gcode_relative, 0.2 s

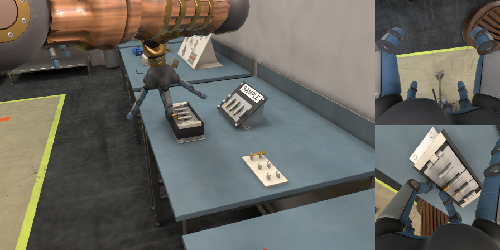R 724 101 68, 11 -9 -99, -61 -79 1, 17, tips 0 -18 179, 145 0 159, 0 19 178, -145 0 158. L 503 524 257, 0 0 -100, 0 -100 0, 195, tips 0 110 179, 110 0 179, 0 -110 179, -110 0 179. Base. Camera -27 -573 521, 70 55 -46, 60 -80 -4

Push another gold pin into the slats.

T1 G91 G1 X6.4 Y-4.6 Z0.3 A0.0 B0.0 C0.0 S17.6
